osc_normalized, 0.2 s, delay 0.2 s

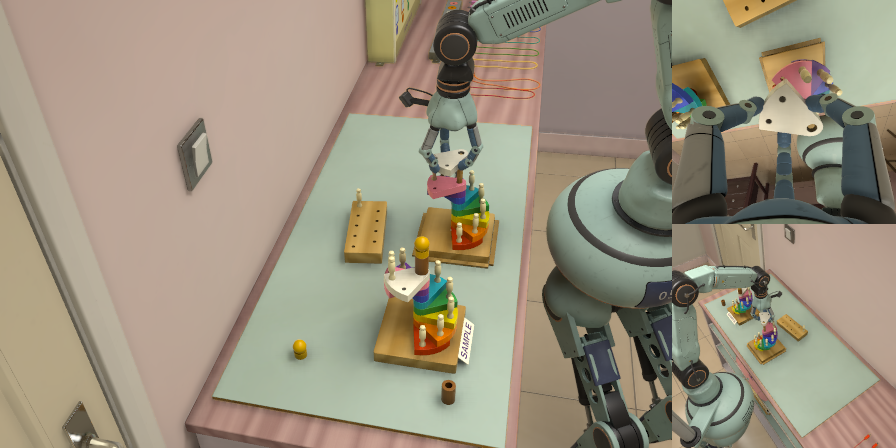R -207 -398 228, -2 -1 -100, -22 98 0, 47, tips 0 -33 146, 31 18 146, -22 13 146. Base. Camera 797 -948 978, -75 23 -62, 35 94 -7

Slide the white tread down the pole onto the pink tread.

[0.001, 0.001, -0.125, 0.019, -0.009, 0.028, 0.55, 0.000, 0.000, 0.000, 0.000, 0.000, 0.000, 0.000, 0.000, 0.000, 0.000, 0.000, 0.000]
